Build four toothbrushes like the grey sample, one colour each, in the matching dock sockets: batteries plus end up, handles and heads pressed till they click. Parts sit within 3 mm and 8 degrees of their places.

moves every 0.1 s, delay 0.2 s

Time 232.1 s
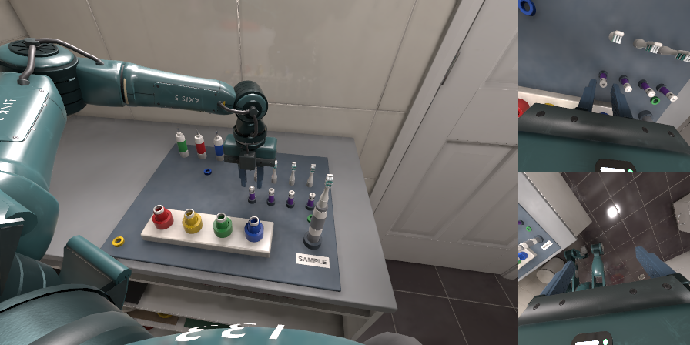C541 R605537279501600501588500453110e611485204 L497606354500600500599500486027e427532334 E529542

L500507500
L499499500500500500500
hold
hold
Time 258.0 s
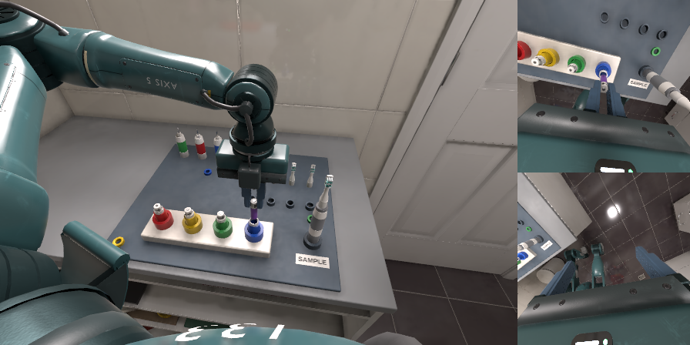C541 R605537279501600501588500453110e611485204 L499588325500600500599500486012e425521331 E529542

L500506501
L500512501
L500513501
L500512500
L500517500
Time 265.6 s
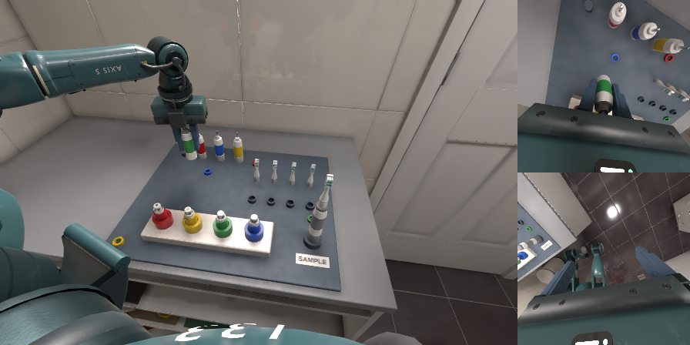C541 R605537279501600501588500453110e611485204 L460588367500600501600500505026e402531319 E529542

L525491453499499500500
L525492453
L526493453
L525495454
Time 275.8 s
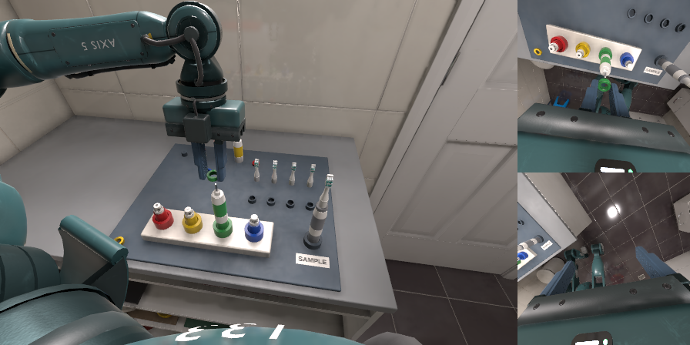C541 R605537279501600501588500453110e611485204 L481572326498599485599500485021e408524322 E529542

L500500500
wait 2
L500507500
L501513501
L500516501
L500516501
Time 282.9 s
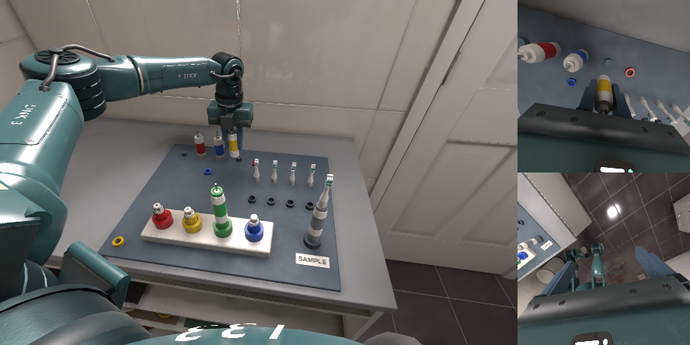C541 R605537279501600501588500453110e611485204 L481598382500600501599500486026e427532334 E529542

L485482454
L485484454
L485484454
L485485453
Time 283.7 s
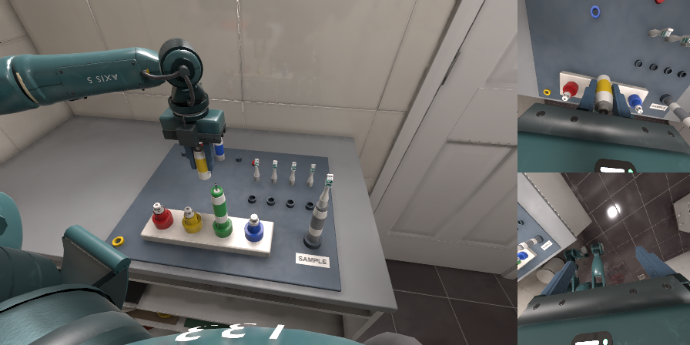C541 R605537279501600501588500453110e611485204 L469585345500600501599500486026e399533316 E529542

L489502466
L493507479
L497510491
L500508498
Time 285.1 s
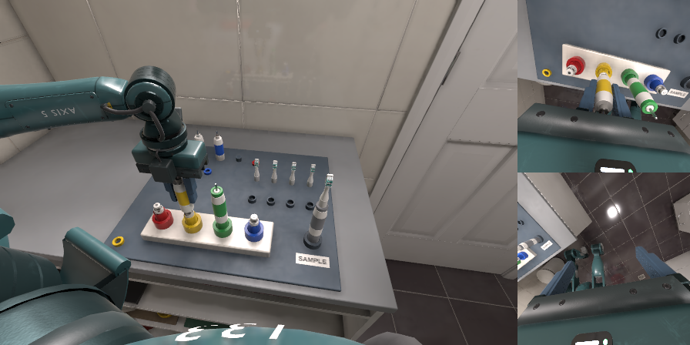C541 R605537279501600501588500453110e611485204 L465592330500600500599500485026e392537308 E529542

L500508500
L500509500
L500509500
L500510500
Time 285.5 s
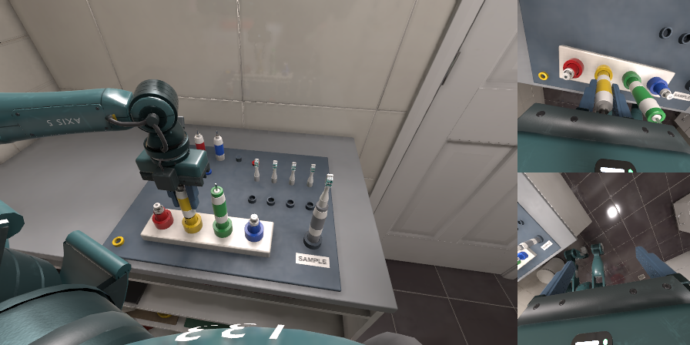C541 R605537279501600501588500453110e611485204 L464595330500600500599500485026e392538308 E529542

L500511500
L500509501
L500506501
L500502500
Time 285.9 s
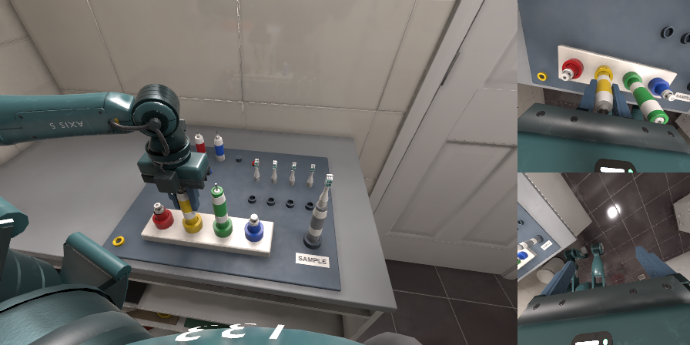C541 R605537279501600501588500453110e611485204 L464596330500600501599500485026e392538309 E529542

L500501500
hold
hold
hold
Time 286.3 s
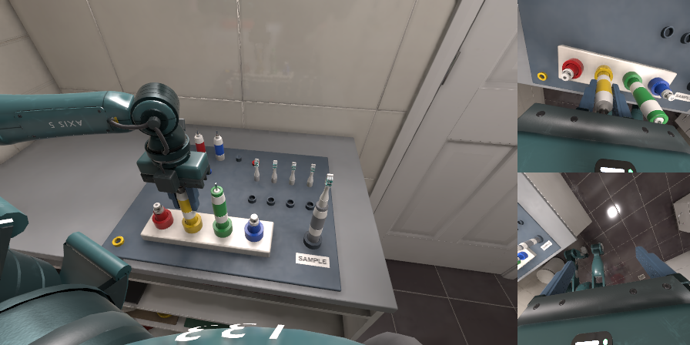C541 R605537279501600501588500453110e611485204 L464596330500600500599500485026e392538308 E529542

L500501500500500500513
hold
hold
hold
L500498500
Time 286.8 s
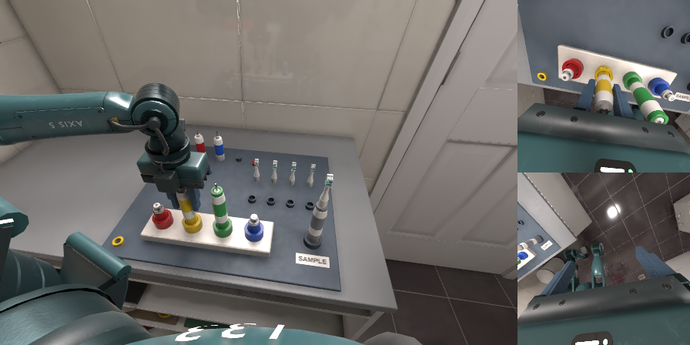C541 R605537279501600501588500453110e611485204 L464596330500600500599500485039e392538308 E529542

L500491500
L500482501
L500469500e501493499
L500460501e503490502
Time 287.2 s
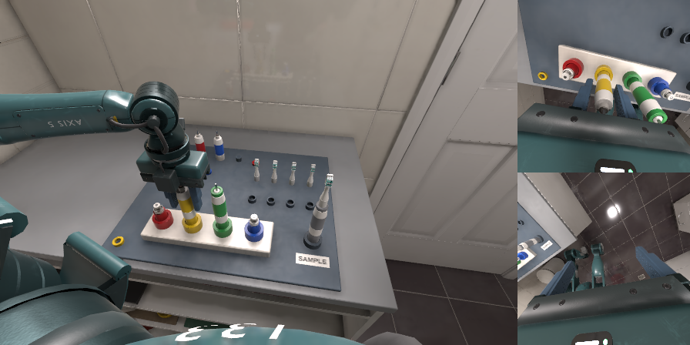C541 R605537279501600501588500453110e611485204 L464592330500600500599500485039e392537308 E529542

L501463506e505490505
L501473514499499500503e507491507
L503484529
L504494543500500500500
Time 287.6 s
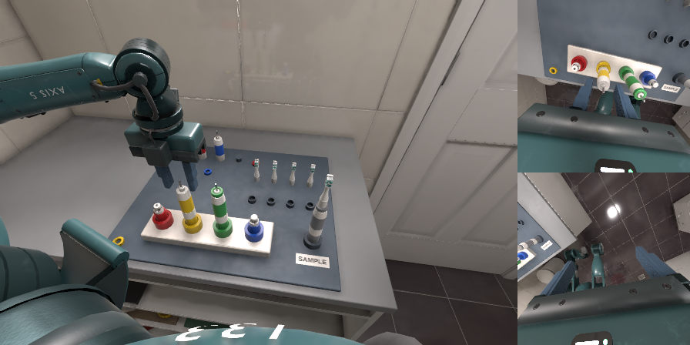C541 R605537279501600501588500453110e611485204 L465578332500600501599500485039e394533310 E529542

L505500550
L506502553
L505505552
L505507553
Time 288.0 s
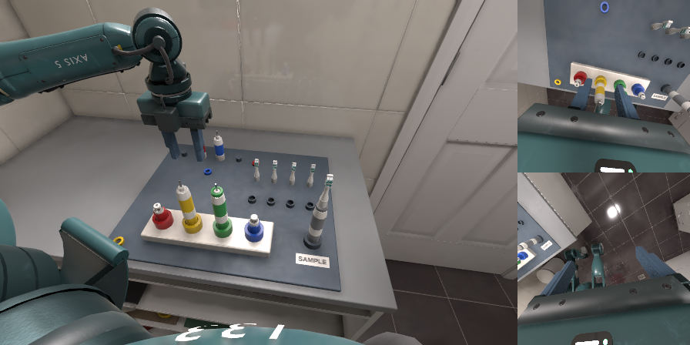C541 R605537279501600501588500453110e611485204 L466575351500600500599500486042e401530317 E529542

L505508553e527491519
L505510552e529493519
L505511552
L505515551
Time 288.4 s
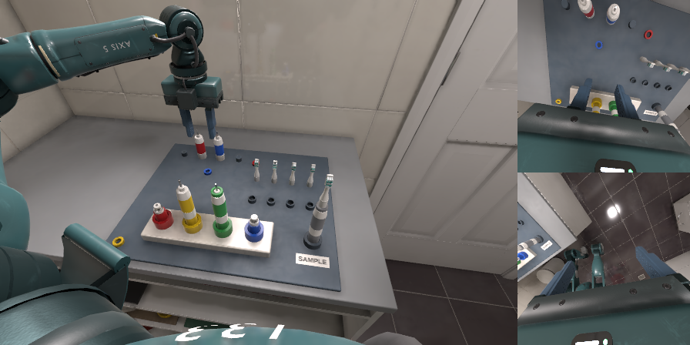C541 R605537279501600501588500453110e611485204 L469578374500600499599500486042e413527326 E529542

L504518546
L504519538
L502518524
L501515510
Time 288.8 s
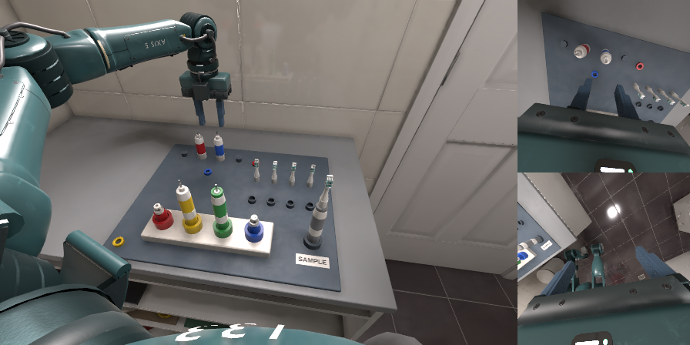C541 R605537279501600501588500453110e611485204 L471586396500600499599500486042e428530334 E529542

L500509502
hold
L500501500
hold
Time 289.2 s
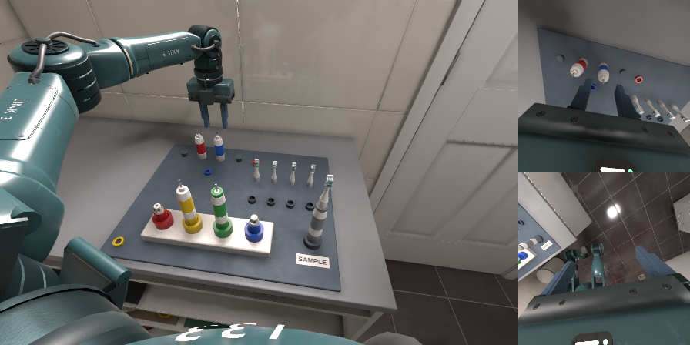C541 R605537279501600501588500453110e611485204 L471590399500600500599500486042e431531335 E529542

hold
hold
L499509500
L499520500
L499530500
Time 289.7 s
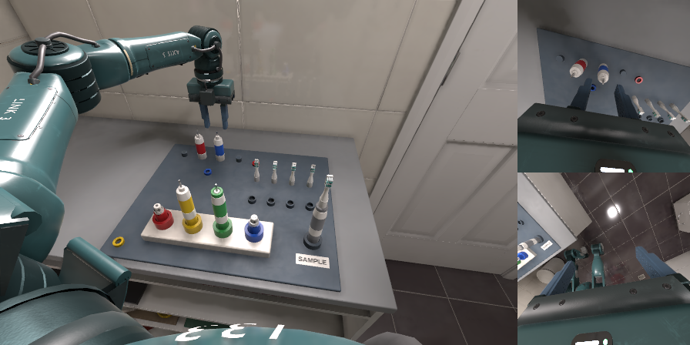C541 R605537279501600501588500453110e611485204 L471593399500600500599500486042e430532335 E529542

L500536500
L500535500
L500530501501501500500
L500521501
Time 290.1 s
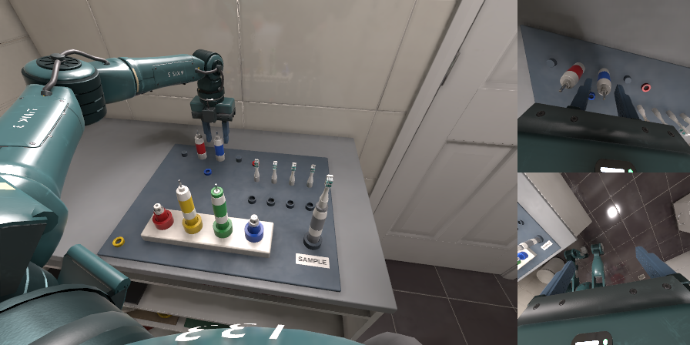C541 R605537279501600501588500453110e611485204 L471606398500600500599500486042e431538336 E529542

L500513500
L500506500
L500502500
hold
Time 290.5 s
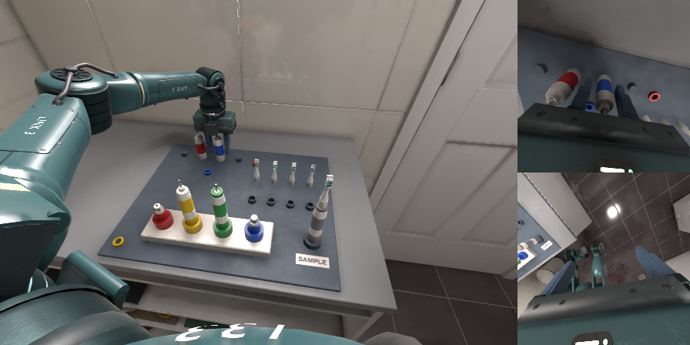C541 R605537279501600501588500453110e611485204 L471613399500600501599500485042e432541336 E529542

L500500500500500500460
L500500500500500500460
L500500500500500500464
L500500500
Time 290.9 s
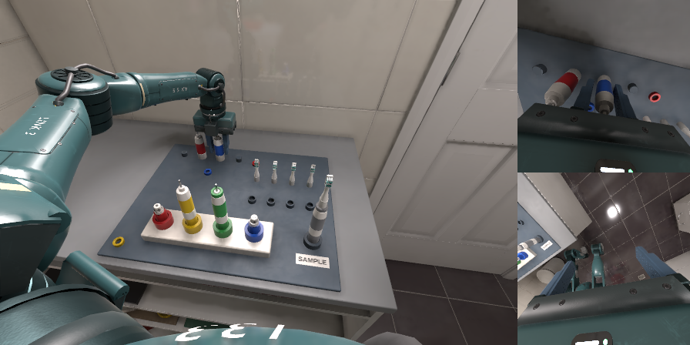C541 R605537279501600501588500453110e611485204 L471613399500600501599500485027e432541336 E529542

hold
hold
L500494500
L500489499
L501484497
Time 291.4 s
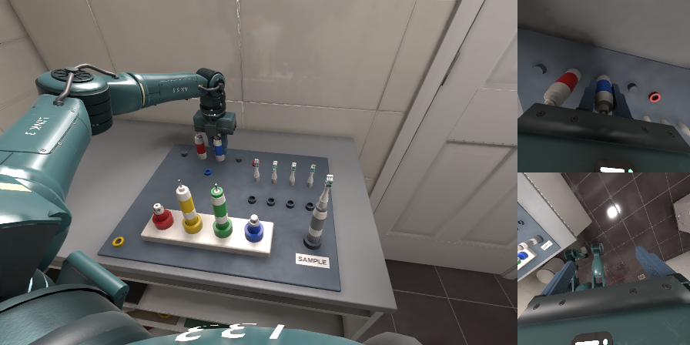C541 R605537279501600501588500453110e611485204 L471612399500600501599500485026e432541336 E529542

L503481491e493488498
L509477478e486483495
L514476465e480484492
L516478456
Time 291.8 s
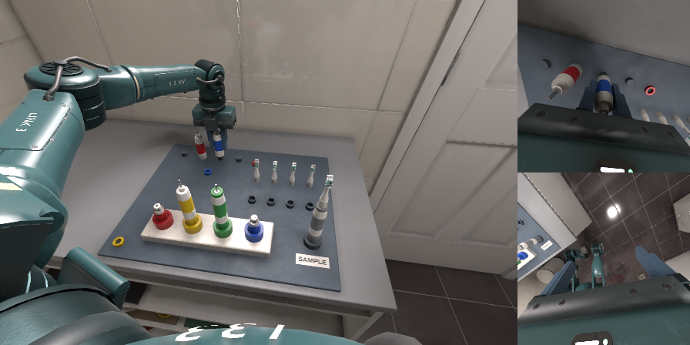C541 R605537279501600500588500453110e611485204 L473603394500600501599500485026e427535334 E529542

L517479453
L518482452
L519483451
L519484451
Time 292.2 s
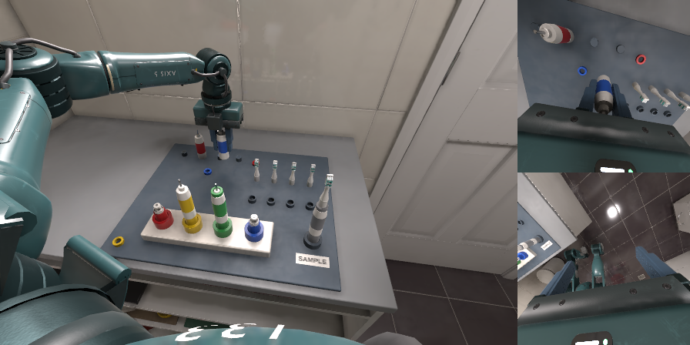C541 R605537279501600501588500453110e611485204 L479595377500600502599500485026e419531330 E529542

L519485451
L519486450
L519487450
L520489449e510490503
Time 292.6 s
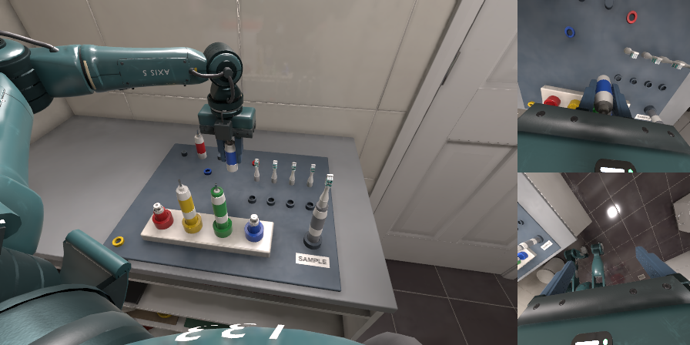C541 R605537279501600501588500453110e611485204 L488588353500600502599500485026e417528329 E529542

L520491450e513487504
L517496455
L515501462499500500500
L510507476
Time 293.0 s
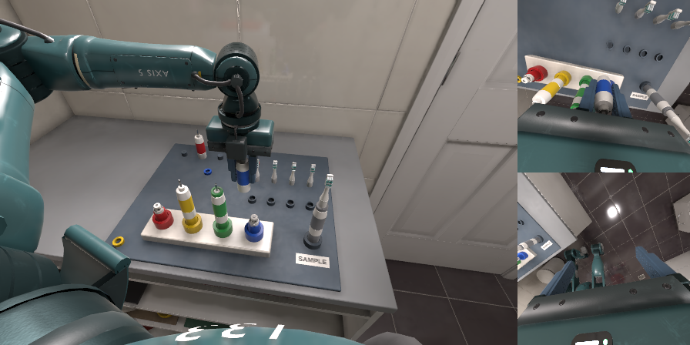C541 R605537279501600501588500453110e611485204 L496584334500600502599501485026e421524330 E529542

L504511489
L501508497
hold
hold
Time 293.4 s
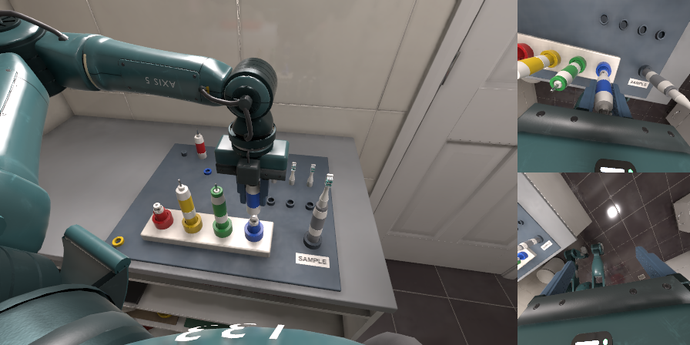C541 R605537279501600501588500453110e611485204 L499587325500600501599501485026e425524332 E529542

hold
hold
L500505501
L501511502
L501513501
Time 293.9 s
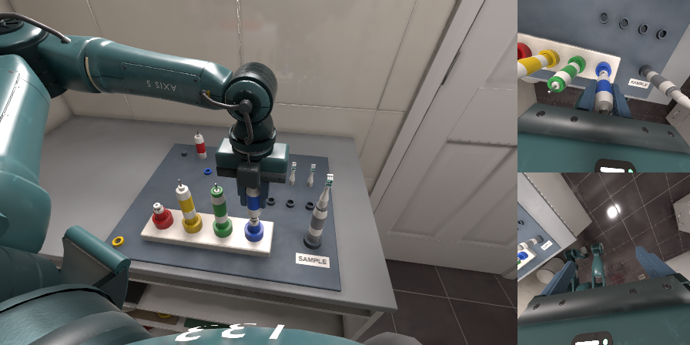C541 R605537279501600501588500453110e611485204 L499588325500600501599500485026e425525332 E529542

L500512500
L500510500
L500509500
L500509500
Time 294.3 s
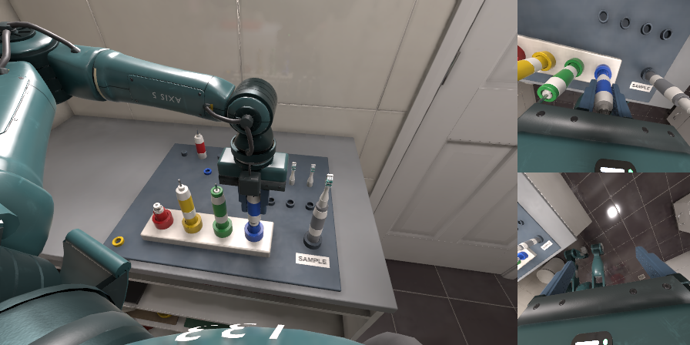C541 R605537279501600501588500453110e611485204 L499593325500600500599500485026e425527333 E529542

L500509500
L500509500
L500510500
L499511500
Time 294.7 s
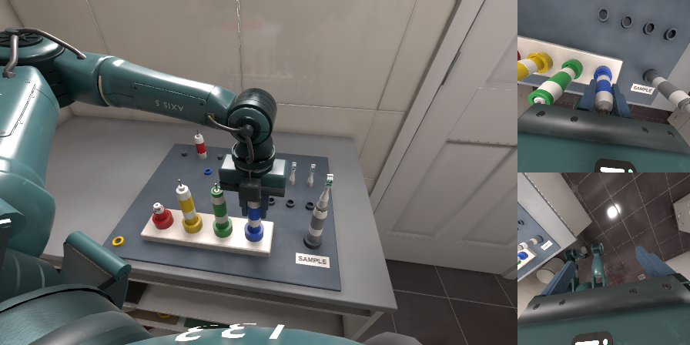C541 R605537279501600501588500453110e611485204 L500596325500600501599500485026e426528333 E529542

L500509501
L500505501
L500501501
hold
L500501500
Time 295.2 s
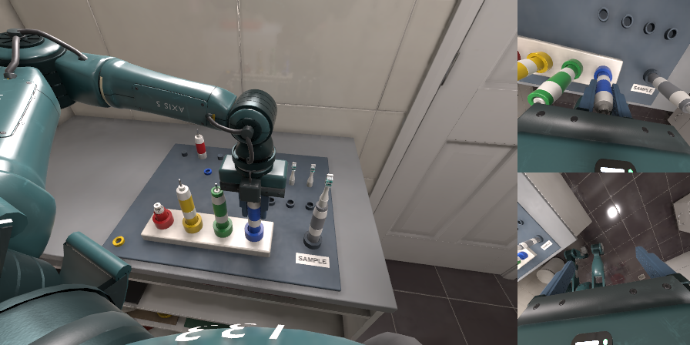C541 R605537279501600501588500453110e611485204 L499596325499600500599501485026e426529333 E529542

hold
hold
L500501501500500500513
hold
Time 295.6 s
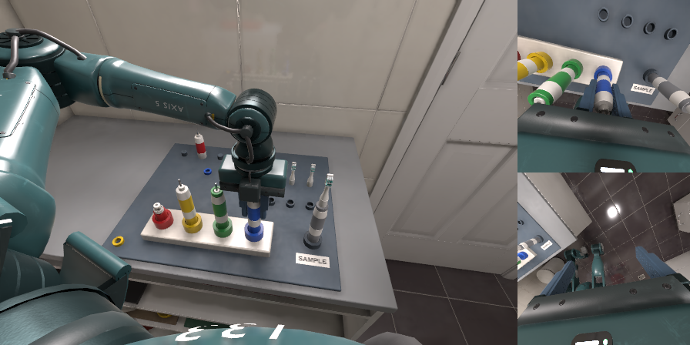C541 R605537279501600501588500453110e611485204 L499596325500600501599500485026e426528333 E529542

hold
hold
L500498500
L500491500
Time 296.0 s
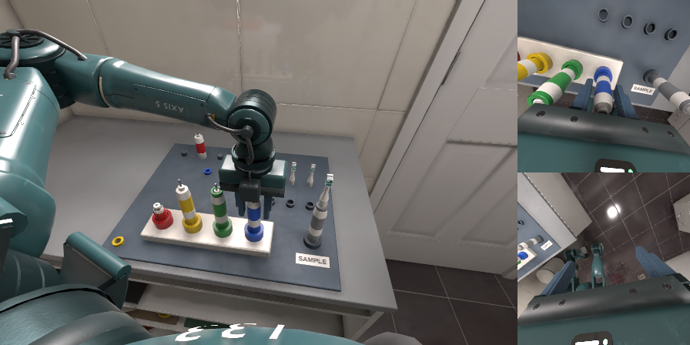C541 R605537279501600501588500453110e611485204 L499596325500600500599501485039e426529333 E529542

L500482500
L500470499e498486497
L500461500e497480495
L498461504
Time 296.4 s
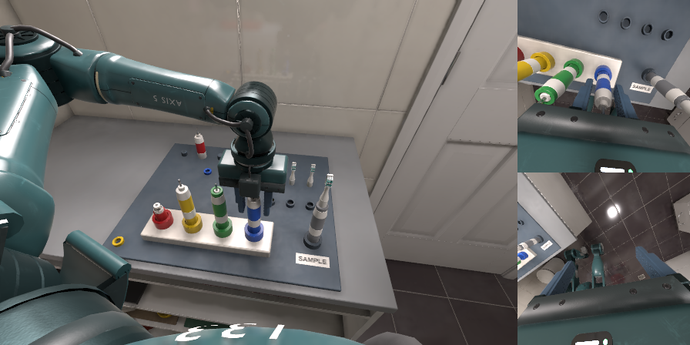C541 R605537279501600501588500453110e611485204 L499588325500600501599500485039e425525332 E529542

L494468510499500500503
L487478522
L480486535
L476494542
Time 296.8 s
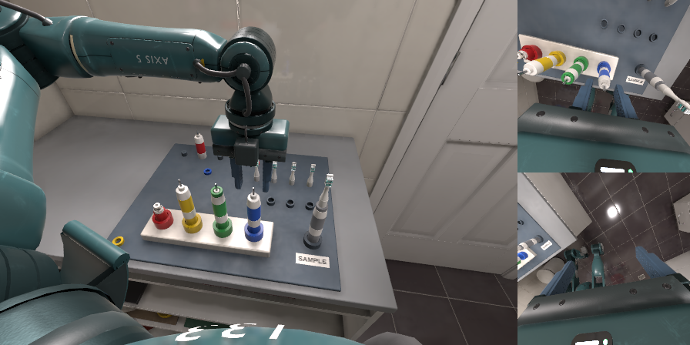C541 R605537279501600501588500453110e611485204 L497575329500600500599500485042e421521329 E529542

L475499544
L475502544
L474504544e492504496
L475506544e494502497
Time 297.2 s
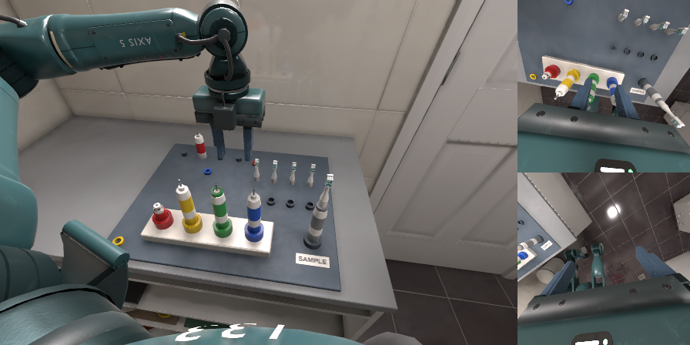C541 R605537279501600501588500453110e611485204 L486573349500600499599500485042e414525326 E529542

L475507545501499500500
L475508544
L476509544
L476510544
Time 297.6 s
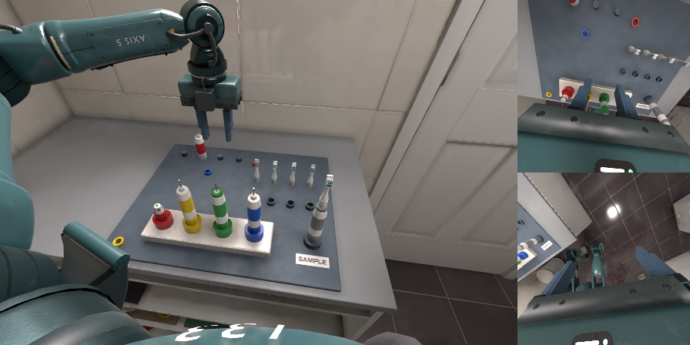C541 R605537279501600501588500453110e611485204 L474576368500600499599500486042e412527326 E529542

L476512543
L476513543
L477515543
L480517538
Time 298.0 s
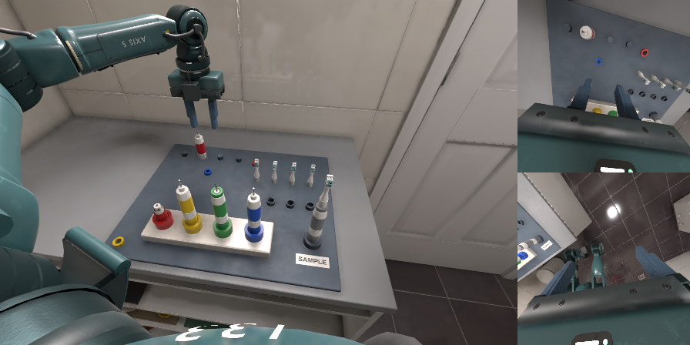C541 R605537279501600501588500453110e611485204 L465580385500600499599500486042e416529329 E529542

L484519531
L491517519
L498513508
L501507502
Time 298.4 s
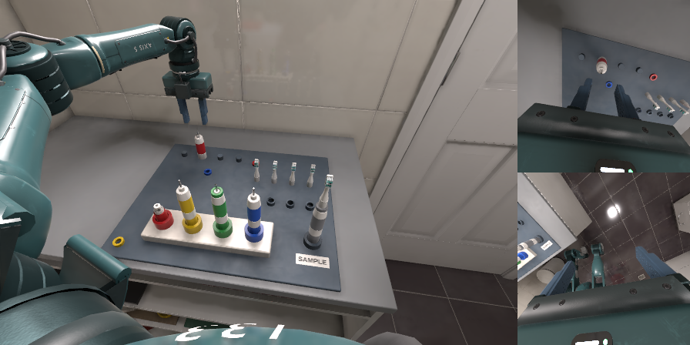C541 R605537279501600501588500453110e611485204 L456588400500600499599500486042e423532332 E529542

L501503500
hold
L500500500
hold
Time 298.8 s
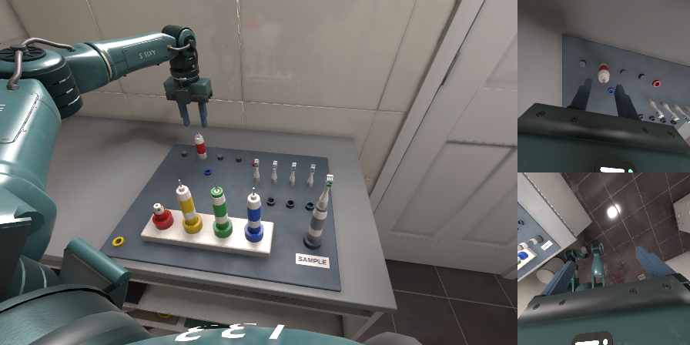C541 R605537279501600501588500453110e611485204 L456591401500600500599500486042e424533333 E529542

hold
L501509500
L501519500
L500530500e502509502
L500536500e503510502
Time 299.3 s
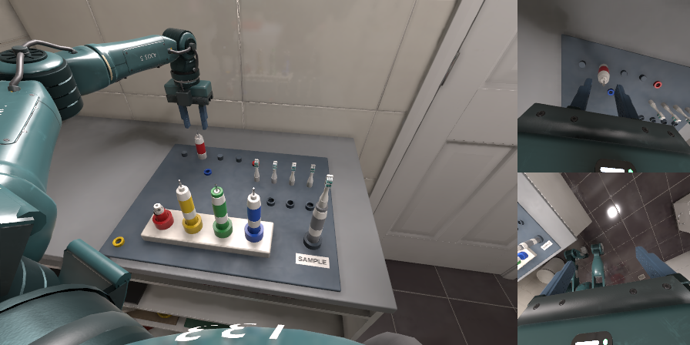C541 R605537279501600501588500453110e611485204 L456596401500600500599500486042e424534333 E529542

L500534500
L500529500
L500521500
L500514500
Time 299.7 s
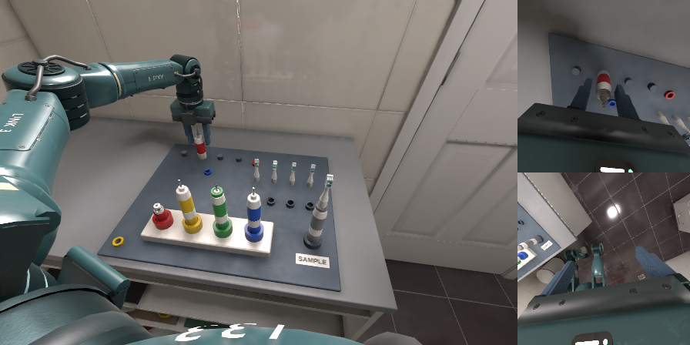C541 R605537279501600501588500453110e611485204 L456610401500600500599500486042e425539333 E529542

hold
L500502500
hold
L500500500500500500460
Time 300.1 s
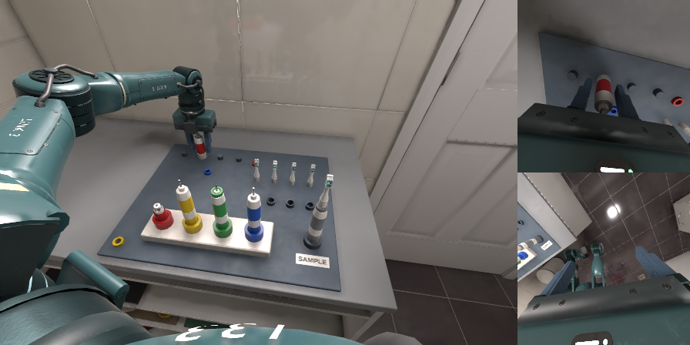C541 R605537279501600501588500453110e611485204 L456613401500600500599500486042e426541334 E529542

L500500500500500500460
L500500500500500500460
hold
hold
hold
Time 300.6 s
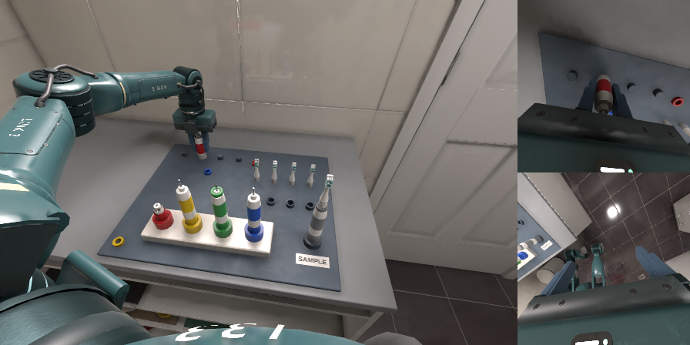C541 R605537279501600501588500453110e611485204 L456613401500600500599500486026e426541334 E529542

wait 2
L500495500
L500490500
L500485498
L499483494
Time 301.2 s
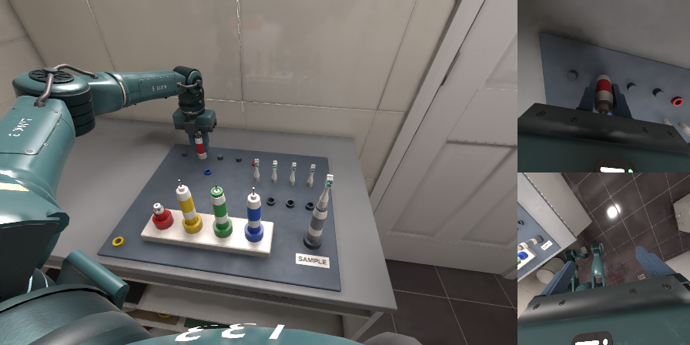C541 R605537279501600501588500453110e611485204 L456611401500600500599500486026e425540333 E529542

L498479483
L496477470
L494477461
L494479457499500500500
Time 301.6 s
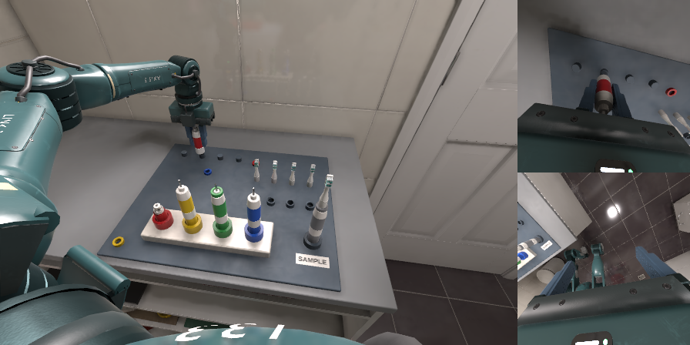C541 R605537279501600501588500453110e611485204 L455602393500600501599500486026e416536329 E529542

L494480454
L494481453
L494483453
L494485453
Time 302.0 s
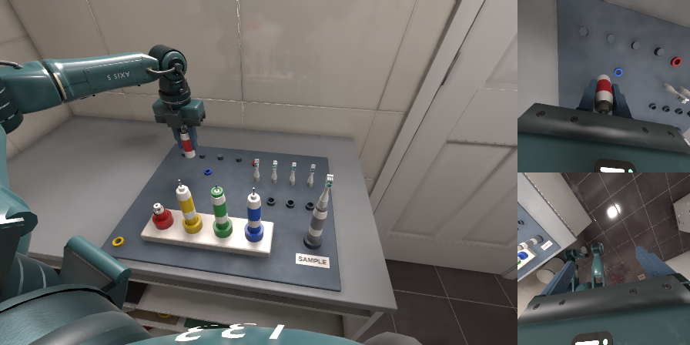C541 R605537279501600501588500453110e611485204 L453594376500600501599500486026e401535318 E529542

L494486452
L494486451
L494488451
L494491452
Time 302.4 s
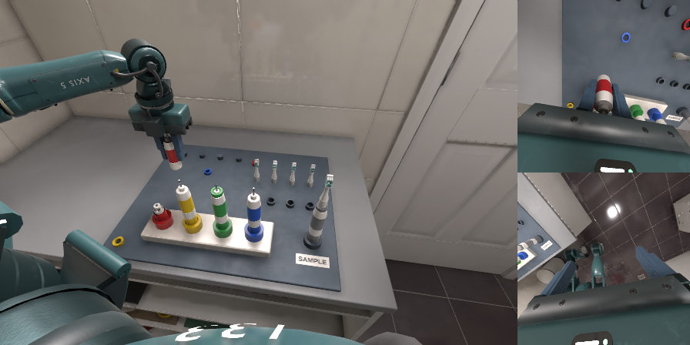C541 R605537279501600501588500453110e611485204 L450586353500600501599500486026e391537306 E529542

L494497458
L495502465
L498507479e495508486
L499510492
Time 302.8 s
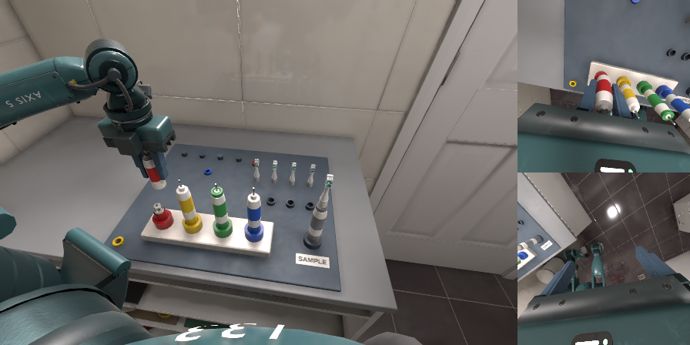C541 R605537279501600501588500453110e611485204 L448584336500600501599500486026e384541295 E529542

L500507498
hold
L500500500
hold
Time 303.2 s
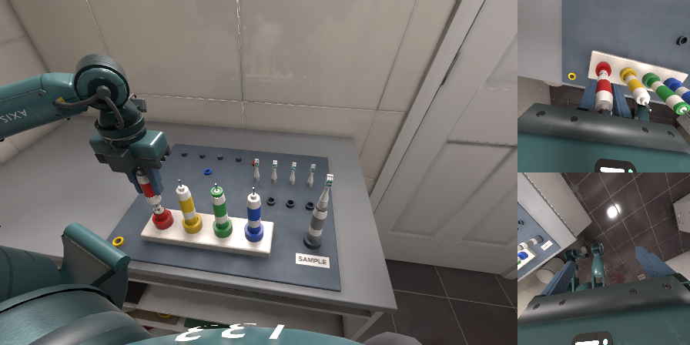C541 R605537279501600501588500453110e611485204 L447587332500600500599500486026e384542294 E529542

hold
L500506501
L499511501
L499513500
L500512500
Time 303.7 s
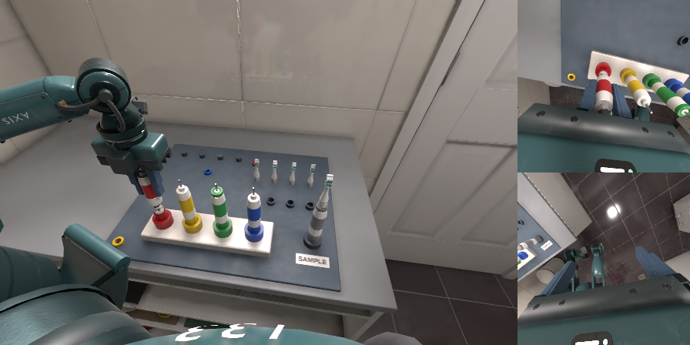C541 R605537279501600501588500453110e611485204 L447589333500600500599500486026e384542293 E529542

L500510500
L500509500
L500509500
L500509500
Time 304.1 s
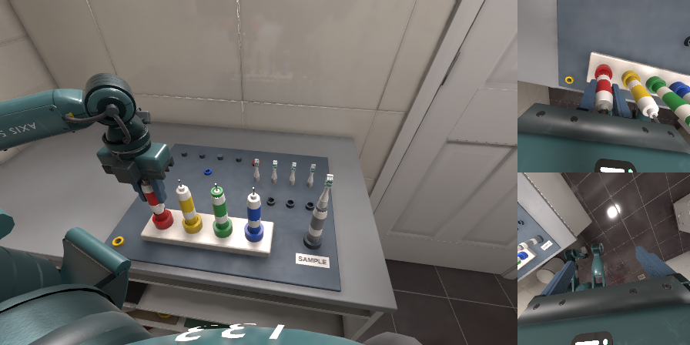C541 R605537279501600501588500453110e611485204 L447595333500600500599500486026e383542293 E529542

L500509500
L500511500
L500511500
hold
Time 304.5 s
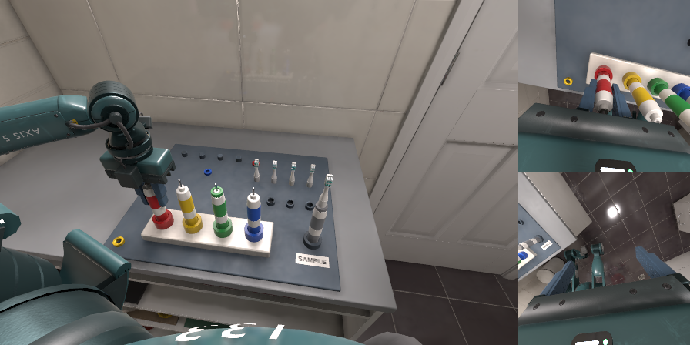C541 R605537279501600501588500453110e611485204 L447596333500600500599500486026e383542294 E529542

L499506500
L499502500
L500501500
hold
hold
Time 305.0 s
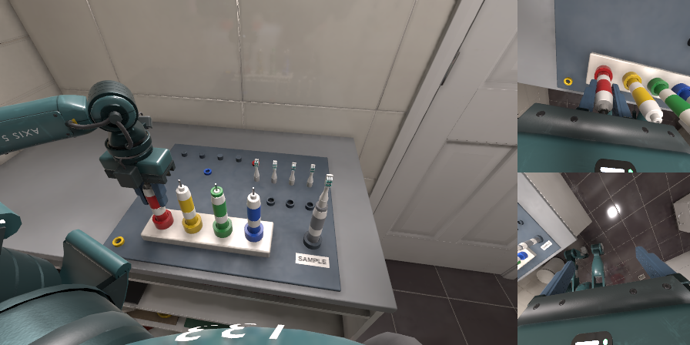C541 R605537279501600501588500453110e611485204 L447596333500600500599500486026e383542293 E529542

hold
L500502500500500500513
hold
hold
hold
